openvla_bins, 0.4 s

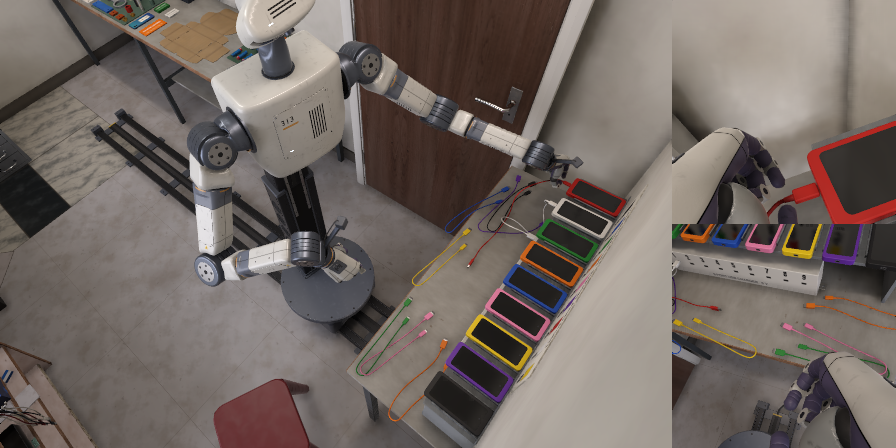R 39 88 1188, 13 -17 98, 72 69 2, 11, tips 17 29 107, 17 66 108, 6 43 74, -10 40 66, -22 39 60. L 748 -140 1414, 38 68 62, -61 69 -39, 8, tips 17 -31 106, 18 -64 108, 6 -44 74, -10 -40 66, -21 -39 60. Base. Camera 2104, -10 -54 -84

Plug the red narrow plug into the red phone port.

128 128 128 128 128 128 30 128 128 128 128 128 128 128 128 128 128 128 128 128 128 128 128 128 128 128 129 128 6 128 125 128 129 132 128 128 128 128 128 128 128 128 128 128 128 128 128
